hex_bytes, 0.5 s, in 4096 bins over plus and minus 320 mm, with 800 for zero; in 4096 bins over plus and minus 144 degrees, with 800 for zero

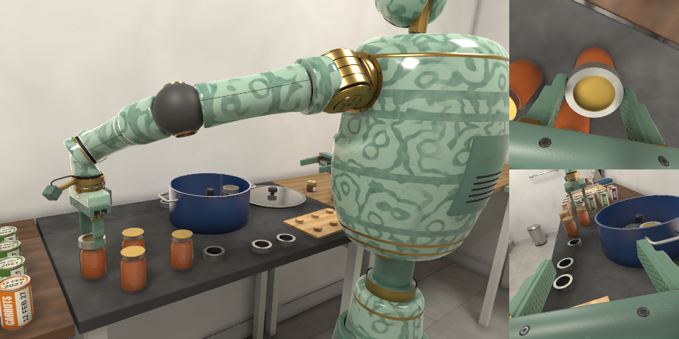R 216 286 1220, -86 10 -51, -51 0 86, 90. L -354 384 779, 1 100 0, -72 1 69, 57. Base. Camera 479, 1 25 97, 100 -6 0

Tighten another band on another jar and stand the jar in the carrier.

8008008008008008002E18047F980580E809B47918800800800
